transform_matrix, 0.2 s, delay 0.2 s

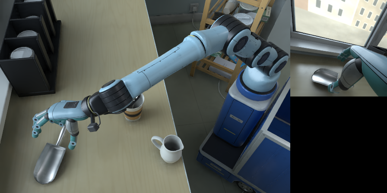R 648 931 126, 14 45 -88, 88 36 32, 97, tips 18 -1 148, 28 113 149, 7 113 149, -12 48 79, -26 47 71. Camera 183 1082 873, 36 -49 -79, -80 -60 1
matrix: -0.463 0.876 0.135 0.648 0.815 0.360 0.454 0.931 0.349 0.320 -0.881 0.126; gripper: 0.097; thumb: 0.018 -0.001 0.148; index: 0.028 0.113 0.149; middle: 0.007 0.113 0.149; ring: -0.012 0.048 0.079; little: -0.026 0.047 0.071

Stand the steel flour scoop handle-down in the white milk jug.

matrix: -0.468 0.865 0.180 0.660 0.829 0.358 0.430 0.951 0.308 0.350 -0.885 0.111; gripper: 0.096; thumb: 0.018 -0.002 0.148; index: 0.028 0.113 0.150; little: -0.025 0.047 0.071
